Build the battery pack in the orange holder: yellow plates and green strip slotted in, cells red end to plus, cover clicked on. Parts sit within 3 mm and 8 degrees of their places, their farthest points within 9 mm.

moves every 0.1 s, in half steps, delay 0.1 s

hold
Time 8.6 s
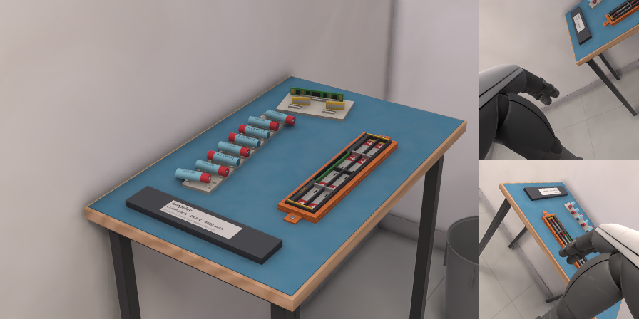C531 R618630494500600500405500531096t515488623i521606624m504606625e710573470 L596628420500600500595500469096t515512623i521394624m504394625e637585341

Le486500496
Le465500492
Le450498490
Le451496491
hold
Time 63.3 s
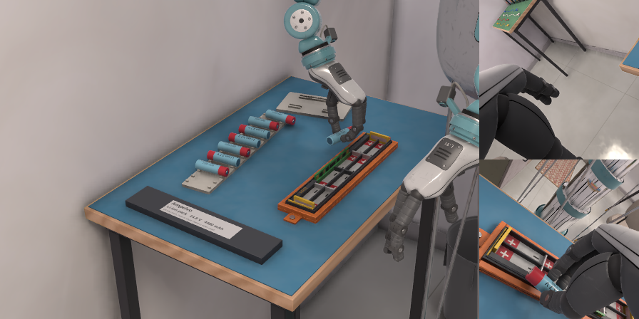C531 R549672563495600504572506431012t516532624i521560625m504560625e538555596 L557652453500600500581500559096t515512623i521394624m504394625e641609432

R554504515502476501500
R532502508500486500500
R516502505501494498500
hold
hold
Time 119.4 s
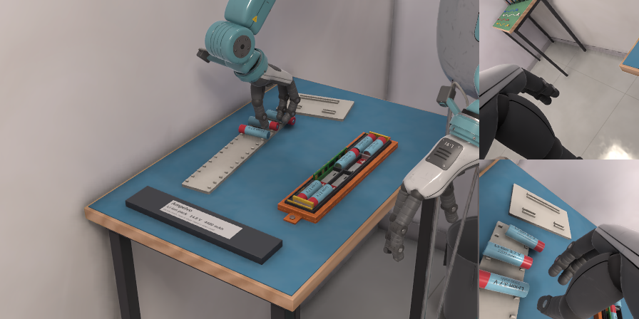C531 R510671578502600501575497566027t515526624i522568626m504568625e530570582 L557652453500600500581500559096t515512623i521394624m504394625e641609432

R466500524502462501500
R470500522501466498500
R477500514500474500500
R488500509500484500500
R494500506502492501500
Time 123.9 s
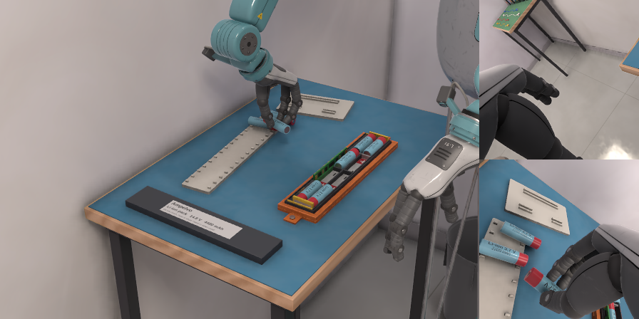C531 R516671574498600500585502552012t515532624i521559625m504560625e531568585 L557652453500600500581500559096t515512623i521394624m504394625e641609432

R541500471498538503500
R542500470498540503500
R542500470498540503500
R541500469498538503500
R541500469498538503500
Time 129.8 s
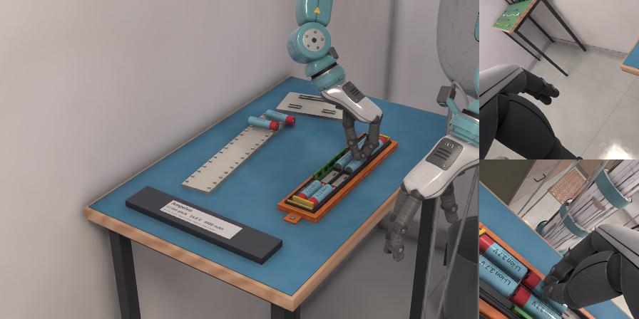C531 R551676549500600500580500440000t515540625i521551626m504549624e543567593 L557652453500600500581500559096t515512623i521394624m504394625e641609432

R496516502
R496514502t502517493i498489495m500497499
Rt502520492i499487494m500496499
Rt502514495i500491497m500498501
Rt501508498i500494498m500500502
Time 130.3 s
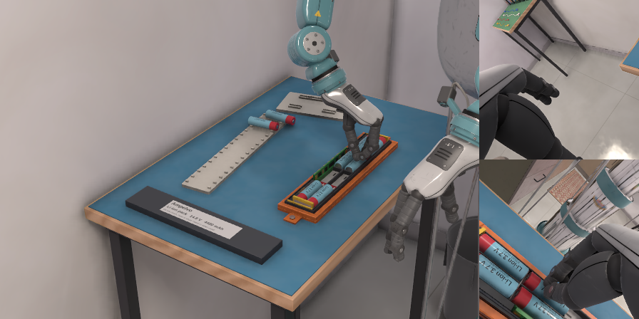C531 R551677549500600500580500440000t516541624i523550625m504546623e543568593 L557652453500600500581500559096t515512623i521394624m504394625e641609432

Rt500506498i497495498m500502502
R498500503
R498486503
R495474504500496500500t501502499i500503501m500506502
R490468508500490500500t501493500i501512501m500515502
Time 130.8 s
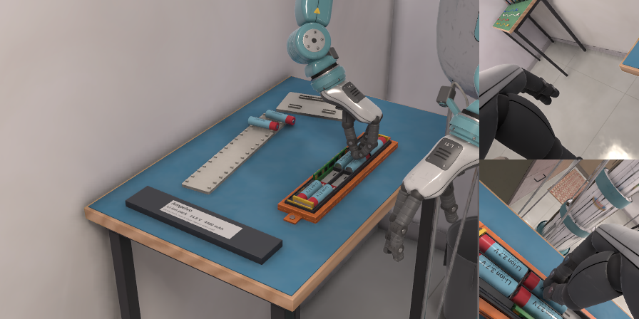C531 R550674550500600500581500441000t514540625i521549625m504548624e541565594 L557652454500600500581500559096t515512623i521394624m504394625e641609432

R483478516500480500500t501487500i501517501m500518501
R475492525500470500500t500487500i500516500m500515500
R468500532501464498500
R466500536499462497500
R463500536498460499500i500501499
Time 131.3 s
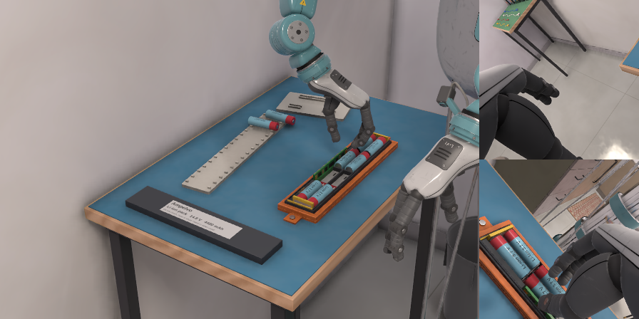C531 R544671556501600500594499465025t515527624i521567626m504567625e538563593 L557652454500600500581500559096t515512623i521394624m504394625e641609432

R463500536500460500500
R465502534502462501500
R465502534501462498500
R463500536501460498500
R463500536500460500500
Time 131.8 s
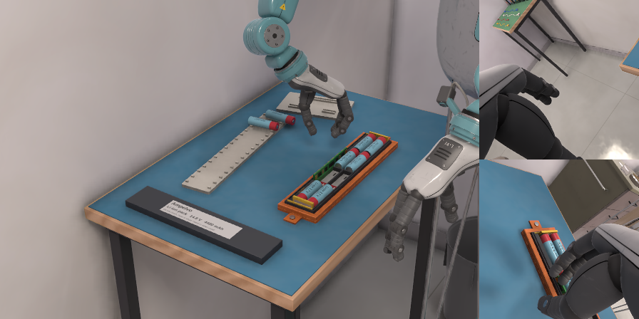C531 R535671565502600500600498498026t515526624i521567625m504567625e536565590 L557652454500600500581500559096t515512623i521394624m504394625e641609432

R465500537502460501500
R465500537502462501500
R465500534500462500500
R465500534501460498500
R465500534501460498500
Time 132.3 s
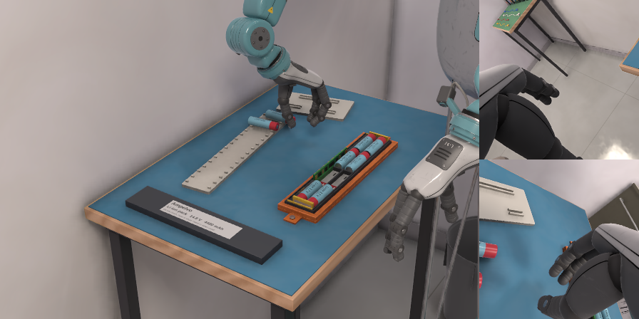C531 R524671576502600501593498538026t515526624i521567625m504567625e534567587 L557652454500600500581500559096t515512623i521394624m504394625e641609432

R463500536502462501500
R465500537502462501500
R463500536500460500500
R465500534500460500500
R465500534502462501500
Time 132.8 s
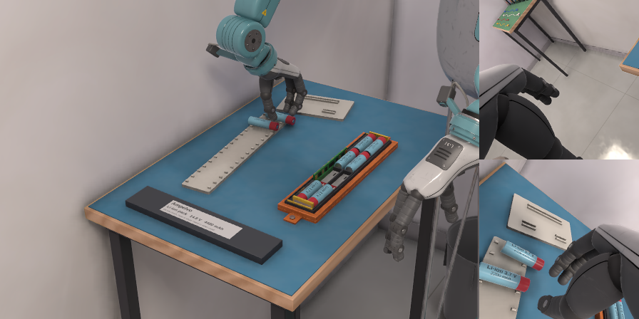C531 R514671586502600502573497568026t515526624i521567625m504567625e532567586 L557652453500600500581500559096t515512623i521394624m504394625e641609432

R467500534502462501500
R470500529501464498500
R477500521501474498500
R487500513502484501500
R494500506
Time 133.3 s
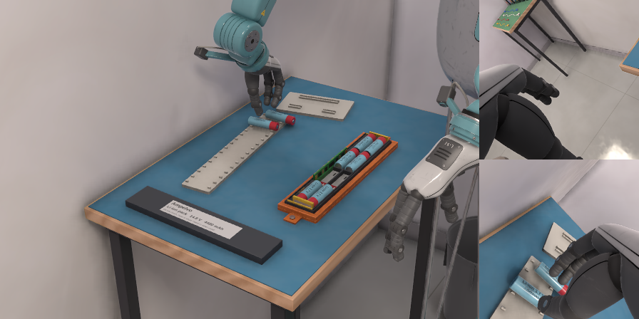C531 R508671592502600503552496586026t515526624i521567625m504567625e531566586 L557652453500600500581500559096t515512623i521394624m504394625e641609432

R499500502
hold
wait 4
R501500498
hold
hold
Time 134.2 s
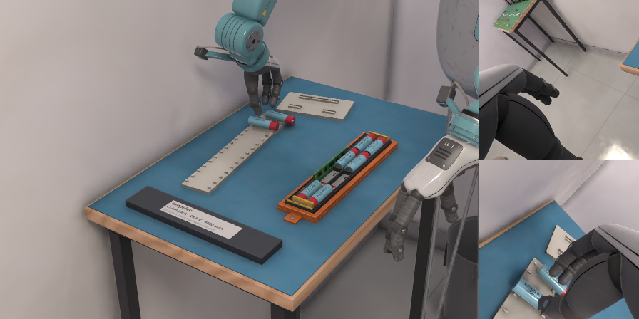C531 R508671592502600503551496586026t515526624i521567625m504567625e531566586 L557652453500600500581500559096t515512623i521394624m504394625e641609432

hold
R500510500
R501520498
R502528497498498499500
R502532497
R501526498
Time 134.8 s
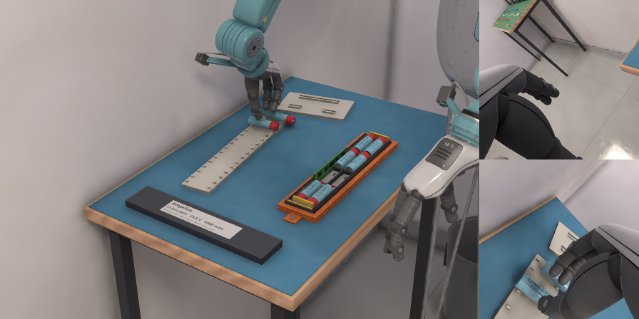C531 R508676592502600503551496586026t515526624i521567625m504567625e532571584 L557652453500600500581500559096t515512623i521394624m504394625e641609432

R500516500
R500510500
R500508500
hold
R500502500
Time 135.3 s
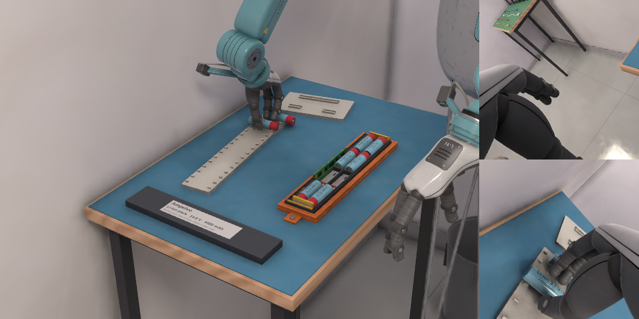C531 R508679592502600503551497586026t515526624i521567625m504567625e533574582 L557652453500600500581500559096t515512623i521394624m504394625e641609432

Rt500503500i500499500m500497500
Rt500505500i500496500m500495500
Rm500495500
Rt500504500i500496500m500495500
Rt500504500i500496500m500495500
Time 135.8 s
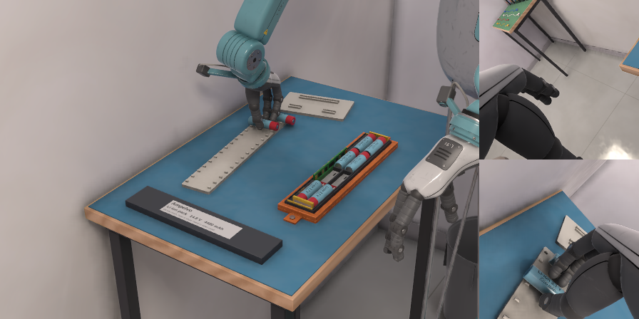C531 R508680592502600503551497586018t515530624i521564625m504562625e533574582 L557652454500600500581500559096t515512623i521394624m504394625e641609432

Rt500504500i500496500m500495500
Rt500499500i500496500m500500499
Ri500498500m500501499
Rt501506499m500497499
Rt501511497i500497499m500495499
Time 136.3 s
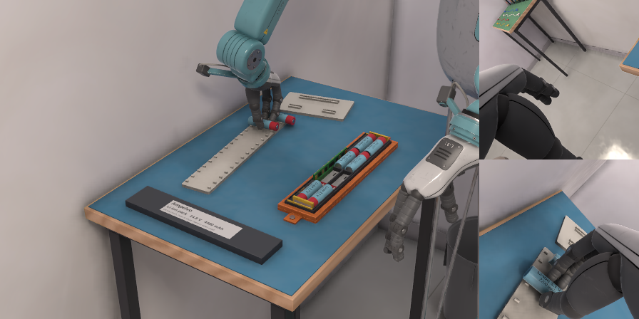C531 R508679592502600503550497586015t515530625i521560625m504561625e533574582 L557652454500600500581500559096t515512623i521394624m504394625e641609432

Rt501513496i500495498m500495499
hold
Rt501511497i500494498m500495498
hold
Rm500494498
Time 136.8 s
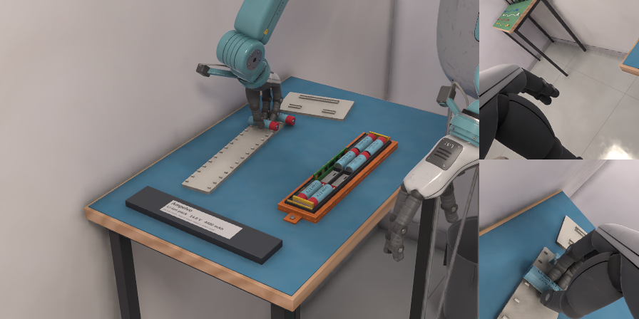C531 R508679592502600503550497586012t515533624i521560625m504560626e533574582 L557652453500600500581500559096t515512623i521394624m504394625e641609432

R500498500
R500488500
R500476500
R501464498500502500500
R502458497499506502500
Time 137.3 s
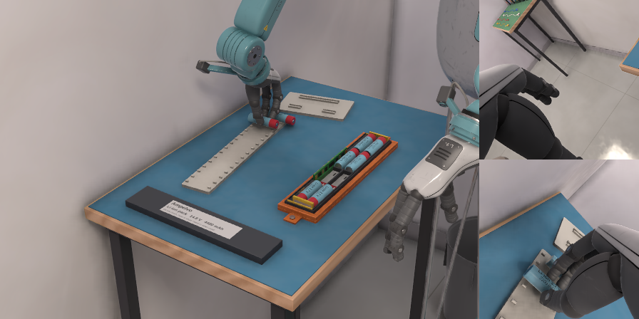C531 R508676592502600503551497586012t516533624i522560625m504559626e532569584 L557652454500600500581500559096t515512623i521394624m504394625e641609432

R506470487499518502500
R512488477497530501500
R519498465497536501500
R524500458496538502500
R526500455496538502500
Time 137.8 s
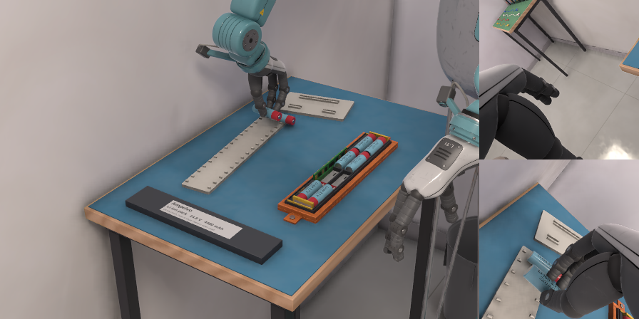C531 R511671586501600501569499572012t516533624i522560625m504559626e532567586 L557652453500600500581500559096t515512623i521394624m504394625e641609432

R524500454498540503500
R524500454498540503500
R524500454498538503500
R524500454498538503500t499511497i499494498
R526500455498540503500
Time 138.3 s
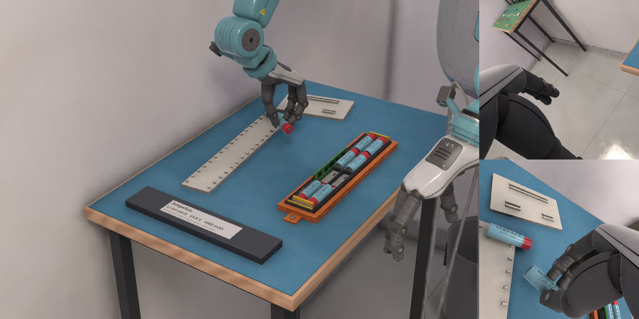C531 R518671573497600499590503543012t516533624i522560625m504559626e532568586 L557652453500600500581500559096t515512623i521394624m504394625e641609432

R524500454498540503500
R524500454498538503500
R524500454498538503500
R524500454498538503500
R526500455500538504500
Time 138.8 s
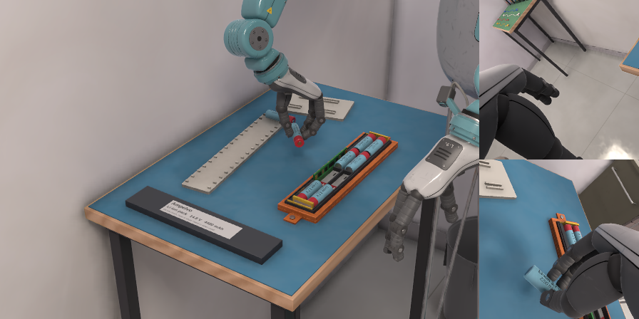C531 R524671561493600500599507508012t515533624i521560625m504559626e534568587 L557652453500600500581500559096t515512623i521394624m504394625e641609432

R524500454500540504500
R524500454500540504500
R525500452500538504500
R527502453501538503500
R524504454501540503500
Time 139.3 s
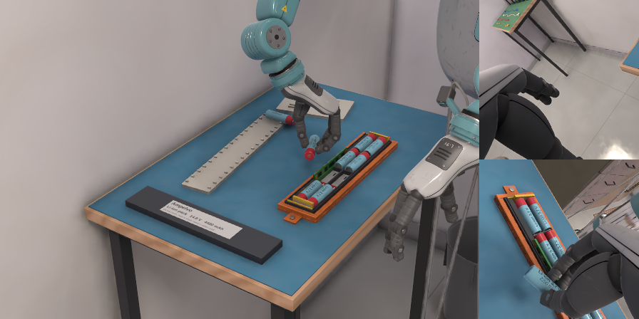C531 R531671548489599503595511472012t515533624i521560625m504559626e536568589 L557652454500600500581500559096t515512623i521394624m504394625e641609432

R523504455501540503500
R520504460501538503500
R515504472501530503500
R509504482501520503500t500510497m501494497
R504502490499510502500
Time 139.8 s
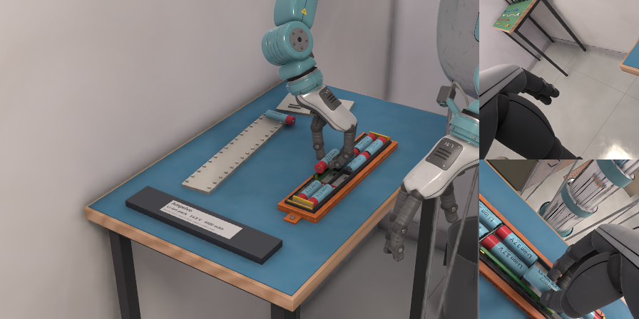C531 R536672538489599508581514443012t515533624i521560625m504559626e538569589 L557652453500600500581500559096t515512623i521394624m504394625e641609432

hold
hold
hold
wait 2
R499500502
hold
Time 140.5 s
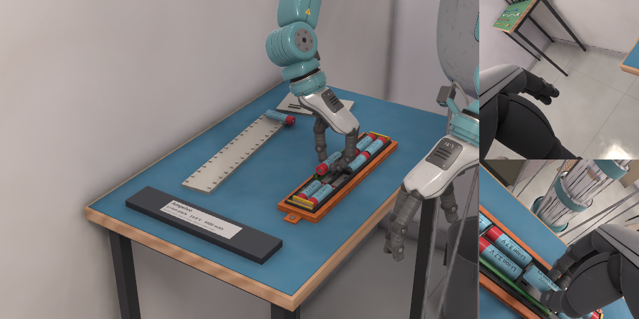C531 R536673538488599508579514441012t515532624i521560625m504559625e539569589 L557652453500600500581500559096t515512623i521394624m504394625e641609432

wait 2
R500502500500498500500
R498506499500496500500
R498512499
R498516499
R501516498
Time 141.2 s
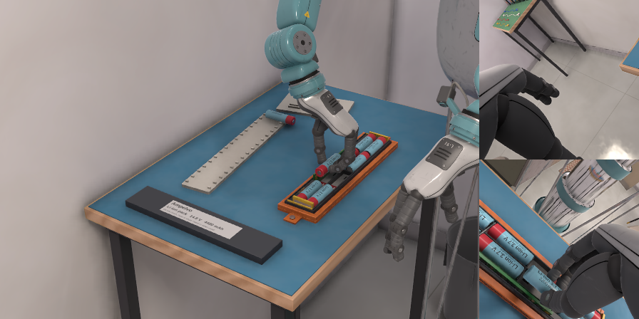C531 R536675538488599508580514442012t515532624i521560625m504559625e539572588 L557652453500600500581500559096t515512623i521394624m504394625e641609432

R500514500t500508498i500496499m500496498
Rt500503499i500499499m500498499
Rt500499500i500501500m500501500
R500504500i500501500m500501500
Rt500498500i500502500m500502500
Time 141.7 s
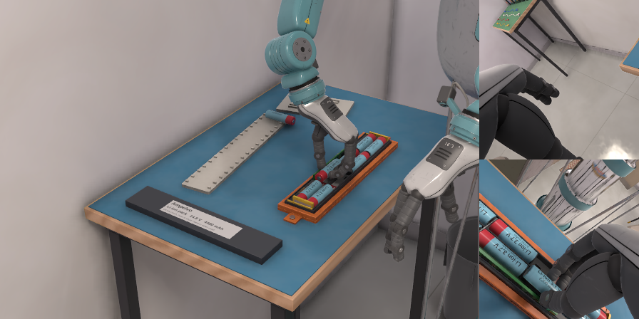C531 R536676538488599508580514442014t515532624i521561625m504560626e540573588 L557652453500600500581500559096t515512623i521394624m504394625e641609432

Rt500497500i500503500m500503500
Rt500496500i500502500
Rt500495500
R500502500
hold
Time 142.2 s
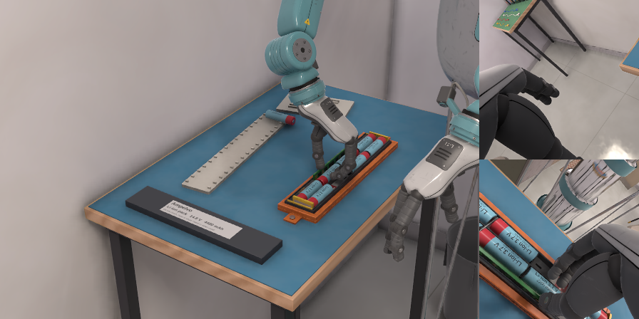C531 R536677538488599508580514442020t515528624i521563625m504563625e540573588 L557652453500600500581500559096t515512623i521394624m504394625e641609432

hold
Rt500500501
Rt500501500
Rt500503500i500499500m500497500
R501492503499500497500t500506500i500496500m500495500
R501484506495500492500m500495500
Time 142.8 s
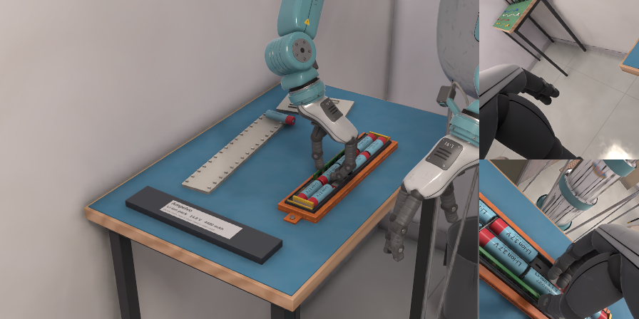C531 R536676538489599507580513442017t515530624i521562625m504561626e540573588 L557652453500600500581500559096t515512623i521394624m504394625e641609432

R500482507493502489500t500505500i500496500m500495500
R499486506492502486500t500505500i500496500m500495500
R498492503491502488500t500505500i500496500m500495500
R497498501492502490500t500505500i500496500m500494500
R499506502t500505500i500496500
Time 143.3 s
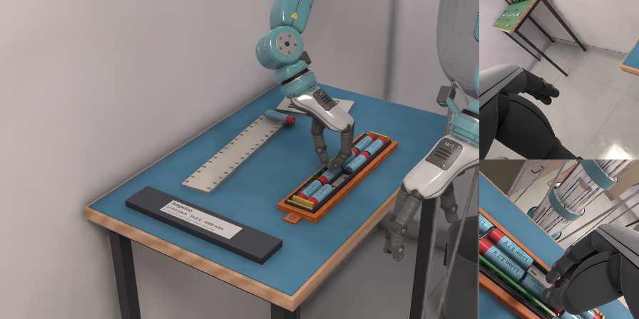C531 R536673539499600500580501440002t515537625i521556625m504553626e539572589 L557652453500600500581500559096t515512623i521394624m504394625e641609432

R500512500t500505500i500496500
R500516500t500502500i500498500
R500518500t500507497i500495498m500498498
R500516500t501516494i499490496m500495497
R497516501t502518493i499489496m500496498
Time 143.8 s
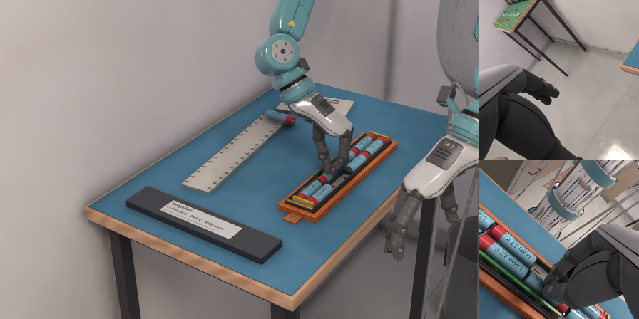C531 R536676538500600500580500440000t515542624i521552625m504548623e540575587 L557652453500600500581500559096t515512623i521394624m504394625e641609432

R496514502t501512495i499492497m500496500
Rt501507497i500496498m500498501
Rt500505499i500497499m500500502
hold
R499510502
R499500502t500506498
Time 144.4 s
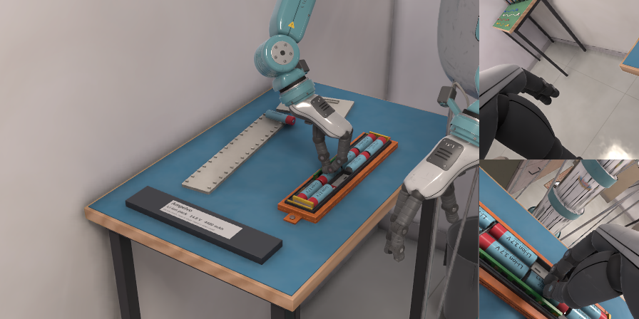C531 R536677538500600500580500440000t516542624i521552625m504545623e540575587 L557652453500600500581500559096t515512623i521394624m504394625e641609432

R498486503t500505498m500502501
R499474506500494500500t500500499i500501499m500506501
R495468511500486500500t500491500i500509500m500510500e494478510
R491478525501476498500t500485500i500515500m500515501
R487492539501466498500t500486501m500516501
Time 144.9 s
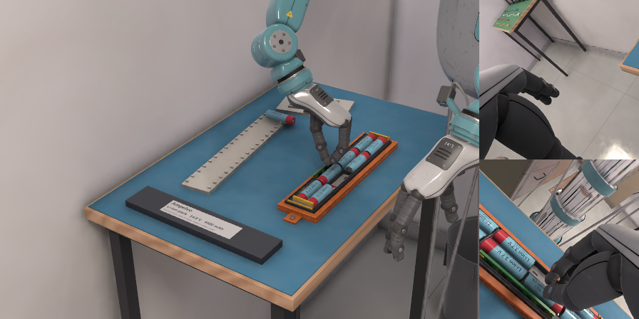C531 R535671542500600500586500448008t516535624i521560625m504556625e539570589 L557652453500600500581500559096t515512623i521394624m504394625e641609432

R484500549498462499500
R483500553498460499500m500506500
R482500555500460500500
R482500555501460498500
R482500555501462498500
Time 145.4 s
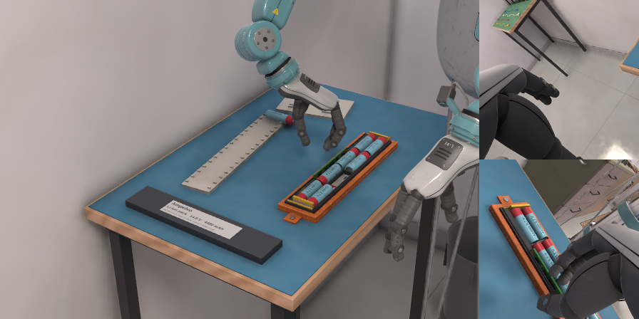C531 R530671556501600499599499483026t516527625i521567625m504567625e536569588 L557652454500600500581500559096t515512623i521394624m504394625e641609432

R482500555500462500500
R482500555500460500500
R482500555503460499500
R482500555503462499500
R482500555500462500500
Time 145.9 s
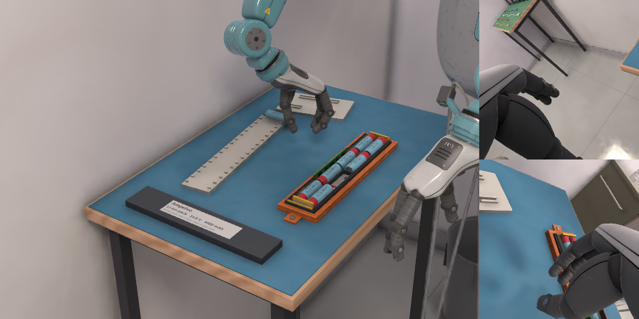C531 R526671569502600500599498516026t516526625i521567625m504567625e535568587 L557652454500600500581500559096t515512623i521394624m504394625e641609432

R482500555500460500500
R482500555500460500500
R483500553500462500500
R483500553503462499500
R482500555503460499500
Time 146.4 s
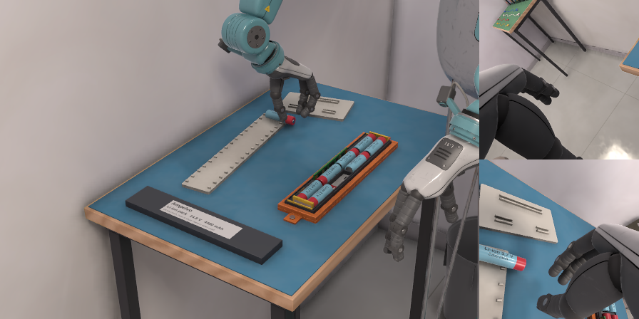C531 R521671585502600501585497553026t516526625i521567625m504567625e534565588 L557652453500600500581500559096t515512623i521394624m504394625e641609432

R482500555500460500500
R485500552500462500500
R486500545502462501500
R489500533502470501500
R493500519500480500500
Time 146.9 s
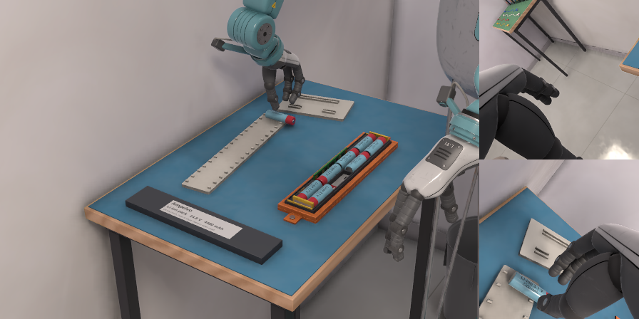C531 R517671597502600502563497577026t516526625i521567625m504567625e534563590 L557652454500600500581500559096t515512623i521394624m504394625e641609432

R497500508500490500500
hold
hold
R500510500500498500500
R500522500
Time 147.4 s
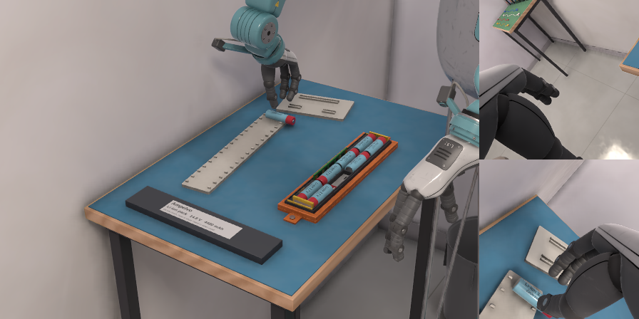C531 R517672599502600503558497582026t516526625i521567625m504567625e534563590 L557652453500600500581500559096t515512623i521394624m504394625e641609432

R503530499500496500500
R500532500
R500526500500498500500
R500516500
R500510500
